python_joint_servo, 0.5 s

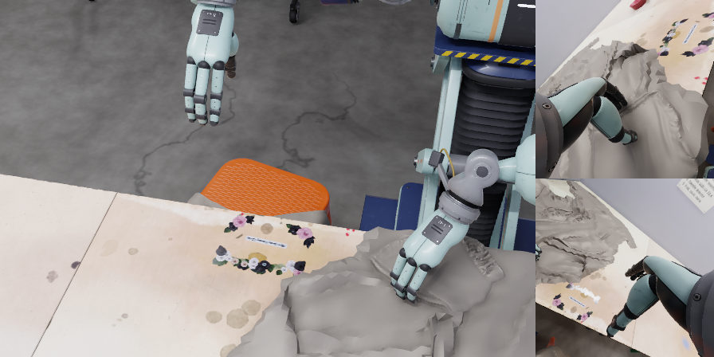R joints 14 81 24 117 82 -94 24, 426 -462 1046, 0 0 -100, 100 -1 0, 96, tips 15 -12 123, 21 106 124, 4 106 125, -13 107 122. L joints 82 10 -99 99 -134 62 -113, 498 -122 769, -1 0 -100, -82 57 1, 56, tips 15 -11 124, 21 -82 126, 4 -83 125, -12 -83 122. Torso joints 291. Camera 1277 -177 1748, -69 -17 -71, -22 97 -2
right.servo_j([0.250, 1.414, 0.417, 2.039, 1.438, -1.643, 0.411])
right.gripper.move(0.096)
right.move_thumb(0.015, -0.012, 0.123)
right.move_index(0.021, 0.106, 0.124)
right.move_middle(0.004, 0.106, 0.125)
right.move_ring(-0.013, 0.107, 0.122)
left.servo_j([1.429, 0.179, -1.736, 1.726, -2.337, 1.081, -1.972])
left.gripper.move(0.056)
left.move_thumb(0.015, -0.011, 0.124)
left.move_index(0.021, -0.082, 0.126)
left.move_middle(0.004, -0.083, 0.125)
left.move_ring(-0.012, -0.083, 0.122)
torso.move(0.291)

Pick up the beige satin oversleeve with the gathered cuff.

right.servo_j([0.250, 1.415, 0.416, 2.039, 1.439, -1.641, 0.410])
left.servo_j([1.424, 0.177, -1.740, 1.719, -2.344, 1.076, -1.971])
